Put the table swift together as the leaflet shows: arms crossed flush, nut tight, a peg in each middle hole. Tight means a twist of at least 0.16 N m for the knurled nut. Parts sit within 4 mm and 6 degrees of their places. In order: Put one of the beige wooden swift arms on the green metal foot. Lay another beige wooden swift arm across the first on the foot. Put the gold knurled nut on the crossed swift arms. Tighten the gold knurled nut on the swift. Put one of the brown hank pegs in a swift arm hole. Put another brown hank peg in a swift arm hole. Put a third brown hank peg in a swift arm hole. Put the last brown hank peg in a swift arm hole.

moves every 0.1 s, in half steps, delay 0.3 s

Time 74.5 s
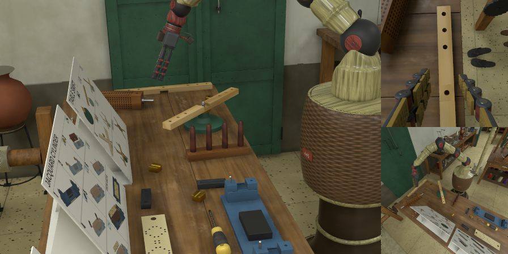C523 R463673780464593493483501599049e559551732

R489528495
R495514497
R498502499
hold
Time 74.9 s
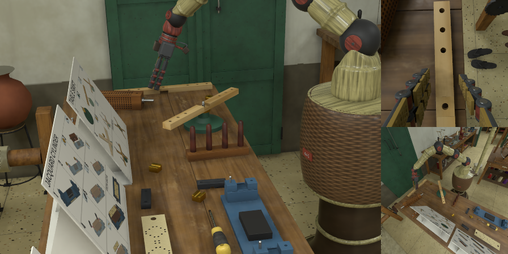C523 R459683780464593494483500599049e555558733

hold
R503496499500500500467
hold
hold
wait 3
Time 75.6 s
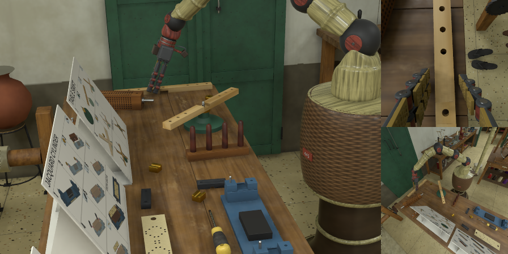C523 R458685780464593494483500599049e554559733

hold
hold
hold
hold
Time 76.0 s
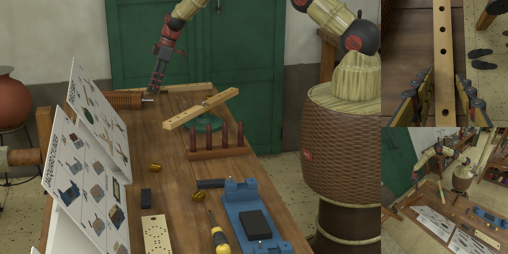C523 R458685780464593494483500599032e554559733

hold
hold
R503490499
R503482499
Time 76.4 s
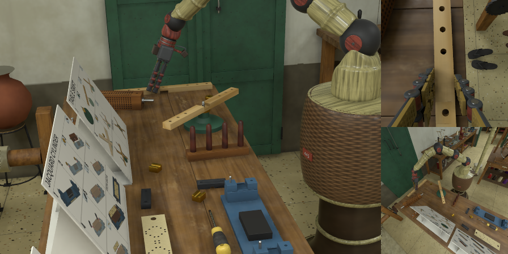C523 R458685780464593494483500599032e554559733

R504460498
R505434493500502500500
R511410483500504500500
R519400469500508500500
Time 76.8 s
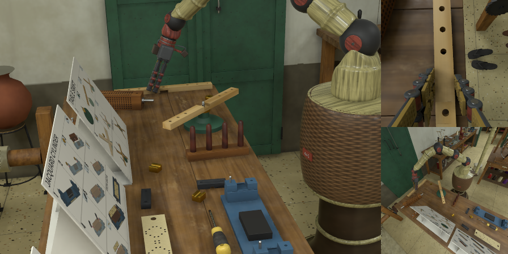C523 R458683780464593494483500599031e555557733

R529402450500512500500
R537416431500514500500
R547438413498518499500
R555460402499520497500
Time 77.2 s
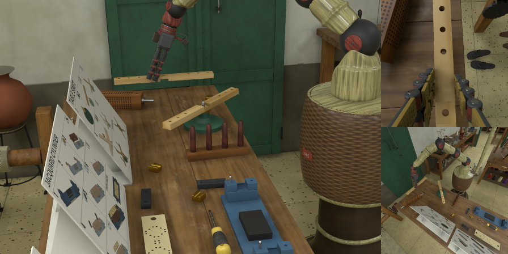C523 R461666776463593496487500599031e562544726

R559478395498522496500
R559490392499524497500
R559496392498526499500
R561498394498526499500
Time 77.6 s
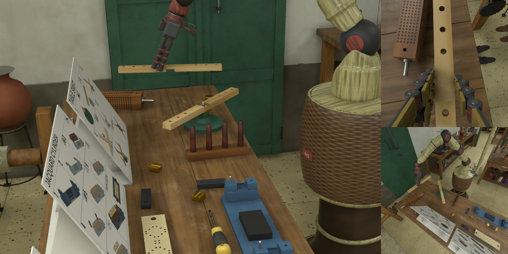C523 R470655758463593501501499600031e571528712

R562494395497526498500
R562492395497526498500
R561490394498528499500
R563488393499530497500
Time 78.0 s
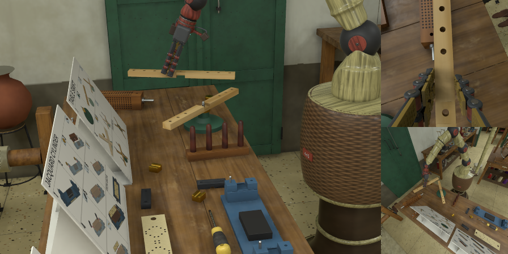C523 R481655737463593508519499598031e580519698

R563486393498532496500
R564486396497532498500e536476447
R559496402498530499500
R553512415498528499500
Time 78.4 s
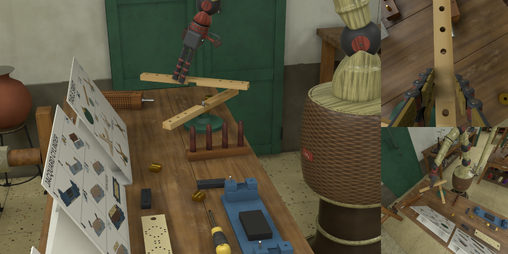C523 R492653715466593515538499592031e589513686

R540526435498522499500
R524530461497514498500
R511520483
R505508496498502499500
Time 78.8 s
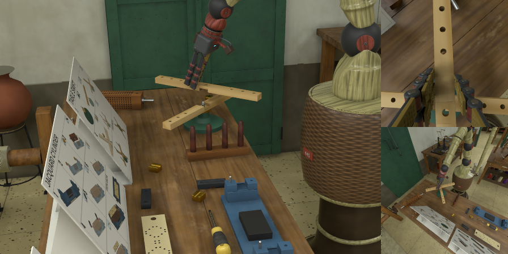C523 R503654696470593521556500583031e593511678

hold
hold
hold
hold
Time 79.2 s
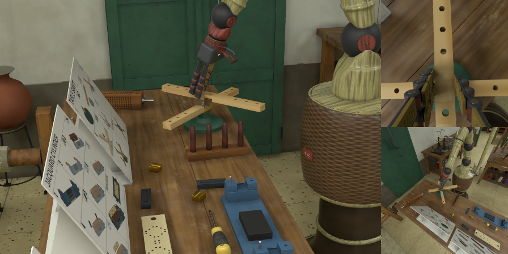C523 R505658692471593522560500580031e592512677

hold
R502498501
R503498502
hold
hold
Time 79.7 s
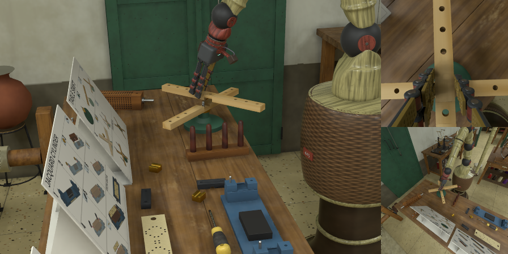C523 R505658692471593522560500580031e592512677

R502496501
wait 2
R495496504
R488496511
R479498517
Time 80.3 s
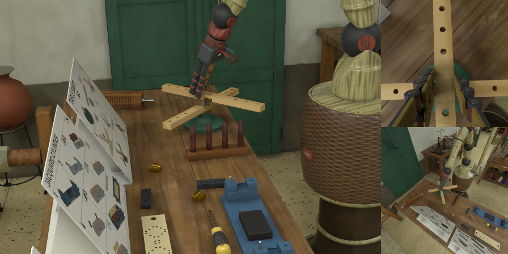C523 R505658693471593522560500580031e592512677

R472502520500502500500
R476508517
R485514511
R497518505
